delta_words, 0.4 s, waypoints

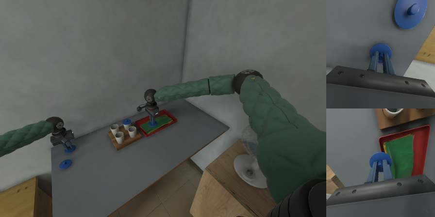R -72 611 690, 0 100 -1, -58 0 81, 14. L -624 719 551, 0 100 0, -81 -1 -58, 14. Base. Camera 743, 0 58 81, 100 0 0

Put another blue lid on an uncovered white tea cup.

R left 109 up 2 near 19 tipaway 0 close 4 L left 1 down 1 near 1 close 5 B500500500
